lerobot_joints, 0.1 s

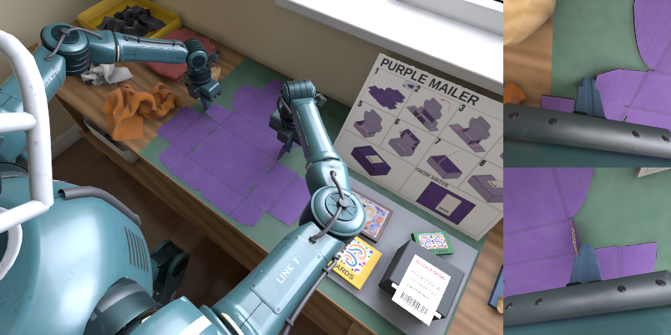R joints 77 8 -86 55 -101 82 -133, 573 -36 788, 2 5 -100, 1 -100 -5, 0. L joints 87 33 -117 61 102 -64 25, 575 287 737, 1 1 -100, -2 -100 -1, 0. Torso joints 317. Base. Camera 147 -280 1480, 38 35 -85, 63 -78 -4
{"right_j1.pos": 77.3, "right_j2.pos": 7.9, "right_j3.pos": -85.7, "right_j4.pos": 55.3, "right_j5.pos": -100.8, "right_j6.pos": 82.2, "right_j7.pos": -133.3, "right_grip.pos": 0, "left_j1.pos": 87.4, "left_j2.pos": 33.3, "left_j3.pos": -116.9, "left_j4.pos": 61.0, "left_j5.pos": 101.9, "left_j6.pos": -63.9, "left_j7.pos": 24.7, "left_grip.pos": 0, "t1.pos": 316.9, "forward.pos": 0.0, "left.pos": 0.0, "turn_left.pos": 0.0}

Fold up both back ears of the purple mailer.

{"right_j1.pos": 75.5, "right_j2.pos": 5.4, "right_j3.pos": -84.2, "right_j4.pos": 52.4, "right_j5.pos": -99.7, "right_j6.pos": 78.6, "right_j7.pos": -134.3, "right_grip.pos": 0, "left_j1.pos": 87.0, "left_j2.pos": 33.0, "left_j3.pos": -116.8, "left_j4.pos": 60.9, "left_j5.pos": 102.2, "left_j6.pos": -63.6, "left_j7.pos": 24.6, "left_grip.pos": 0, "t1.pos": 316.6, "forward.pos": -0.1, "left.pos": -0.1, "turn_left.pos": 0.0}
